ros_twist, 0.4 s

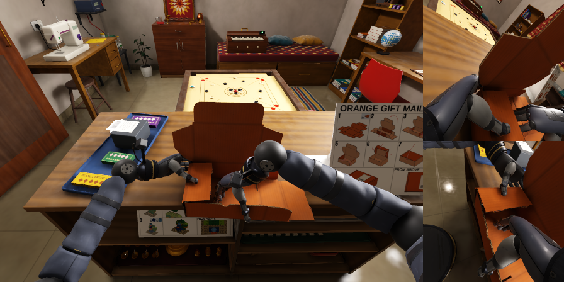R 446 -58 35, -33 -4 -94, 67 70 -26, 96, tips 16 -11 123, 22 106 124, 4 104 126, -12 107 122, -28 104 102. L 559 43 72, -24 -93 -26, -96 19 20, 96, tips 20 9 122, 21 -104 125, 4 -106 125, -13 -106 122, -28 -103 103. Base. Head 0 40. Camera 133 0 556, 77 0 -64, 0 -100 0

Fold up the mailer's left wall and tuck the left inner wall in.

right_twist: {linear: {x: 0.000, y: 0.000, z: 0.000}, angular: {x: 0.00, y: 0.00, z: 0.00}}
right_gripper: {position: 0.096}
right_thumb: {thumb_x: 0.000, thumb_y: 0.003, thumb_z: -0.002}
right_index: {index_x: 0.000, index_y: 0.000, index_z: 0.000}
right_middle: {middle_x: 0.000, middle_y: 0.006, middle_z: -0.002}
right_ring: {ring_x: -0.003, ring_y: -0.003, ring_z: 0.000}
right_little: {little_x: 0.000, little_y: 0.000, little_z: 0.000}
left_twist: {linear: {x: -0.010, y: 0.040, z: 0.000}, angular: {x: 0.28, y: -0.09, z: 0.65}}
left_gripper: {position: 0.096}
left_thumb: {thumb_x: -0.007, thumb_y: 0.001, thumb_z: 0.000}
left_index: {index_x: -0.001, index_y: -0.002, index_z: -0.002}
left_middle: {middle_x: 0.000, middle_y: 0.000, middle_z: 0.000}
left_ring: {ring_x: 0.000, ring_y: 0.000, ring_z: 0.000}
left_little: {little_x: 0.000, little_y: 0.000, little_z: 0.000}
cmd_vel: {linear: {x: 0.000, y: 0.000}, angular: {z: 0.000}}
head: {pan: 0.00, tilt: 0.00}
